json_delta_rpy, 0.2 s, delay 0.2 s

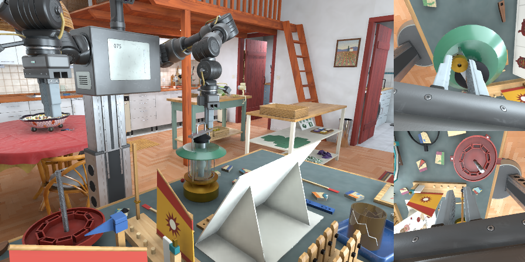R 478 -448 402, 0 0 -100, -99 -10 0, 15. L 505 103 282, 0 0 -100, 82 -58 0, 25. Base. Camera 1078 -662 490, -62 75 -24, 77 64 0

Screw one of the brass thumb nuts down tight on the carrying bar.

{"left": {"rotation": {"roll": 0.0, "pitch": 0.0, "yaw": -23.9}, "grip": 0.18}}
